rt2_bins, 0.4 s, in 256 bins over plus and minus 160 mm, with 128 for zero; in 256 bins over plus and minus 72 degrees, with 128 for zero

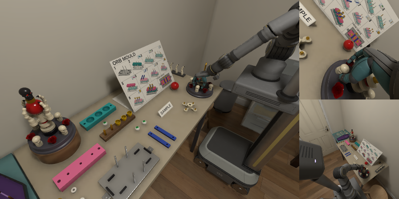R 349 255 871, 0 -1 -100, 100 7 0, 24, tips 12 14 104, 13 65 105, 6 36 62. Base. Camera 83 1041 1400, 49 -59 -64, -77 -64 0

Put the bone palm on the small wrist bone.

0 125 150 151 130 152 144 178 128 128 128 128 128 128 128 128 128 128 128 128
